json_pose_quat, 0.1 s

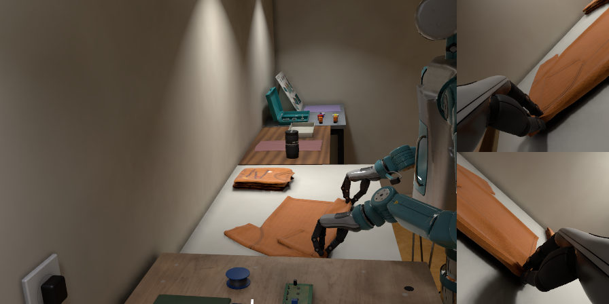R 337 -169 26, 34 -5 -94, 93 -13 35, 0, tips 15 37 125, 21 50 125, 4 49 124. L 388 207 25, 34 -5 -94, -93 13 -34, 0, tips 16 -38 125, 22 -53 126, 2 -50 125. Base. Camera 277 1377 609, 28 -93 -25, -96 -27 -7
{"right": {"position": [0.337, -0.169, 0.026], "rotation": [0.133, 0.742, 0.647, 0.116], "gripper": 0.000, "thumb": [0.015, 0.037, 0.125], "index": [0.021, 0.050, 0.125], "middle": [0.004, 0.049, 0.124]}, "left": {"position": [0.388, 0.207, 0.025], "rotation": [0.112, -0.647, 0.743, -0.130], "gripper": 0.000, "thumb": [0.016, -0.038, 0.125], "index": [0.022, -0.053, 0.126], "middle": [0.002, -0.050, 0.125]}, "base": [0.000, 0.000, 0.000]}

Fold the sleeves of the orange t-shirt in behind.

{"right": {"position": [0.334, -0.168, 0.027], "rotation": [0.120, 0.744, 0.649, 0.107], "thumb": [0.017, 0.053, 0.118], "index": [0.020, 0.046, 0.122], "middle": [0.004, 0.054, 0.123]}, "left": {"position": [0.386, 0.208, 0.025], "rotation": [0.102, -0.649, 0.744, -0.121], "thumb": [0.018, -0.055, 0.117], "index": [0.021, -0.046, 0.122], "middle": [0.004, -0.052, 0.123]}}
